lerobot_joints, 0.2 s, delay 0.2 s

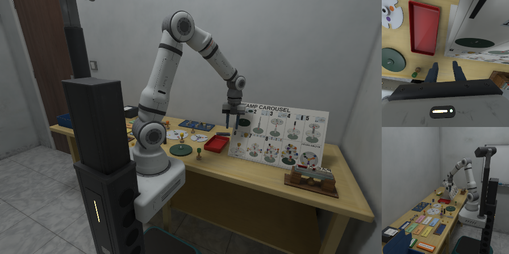R joints 30 15 117 0 49 -47, 439 -221 161, -1 0 -100, 30 -95 0, 36. Torso joints 452. Base. Camera -461 -494 518, 81 46 -37, 50 -86 1
{"j1.pos": 30.1, "j2.pos": 14.5, "j3.pos": 116.7, "j4.pos": -0.4, "j5.pos": 49.1, "j6.pos": -47.4, "grip.pos": 32, "t1.pos": 452.0, "forward.pos": 0.0, "left.pos": 0.0, "turn_left.pos": 0.0}

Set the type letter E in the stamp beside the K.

{"j1.pos": 15.5, "j2.pos": 19.7, "j3.pos": 113.0, "j4.pos": 0.4, "j5.pos": 47.8, "j6.pos": -39.3, "grip.pos": 32, "t1.pos": 452.0, "forward.pos": 0.2, "left.pos": 0.0, "turn_left.pos": 0.0}
